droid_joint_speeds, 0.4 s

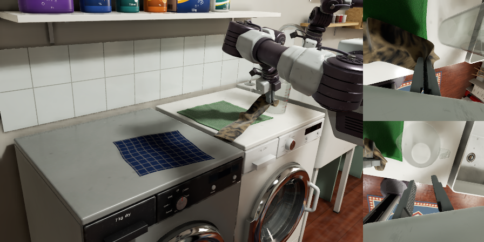R joints 146 54 -137 106 -73 21 110, 498 -387 1065, 23 1 -97, 42 -91 9, 37. L joints 99 -7 -96 80 -59 1 168, 513 -215 942, 15 -42 -89, -23 -89 38, 4. Torso joints 679. Camera -208 910 1345, 70 -61 -36, -65 -76 3

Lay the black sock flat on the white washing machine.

[0.00, 0.00, -0.01, 0.01, 0.02, -0.01, 0.01, 0.64, -0.61, -0.31, 0.39, -0.52, -0.12, -0.47, -0.53, 1.00, 0.006]
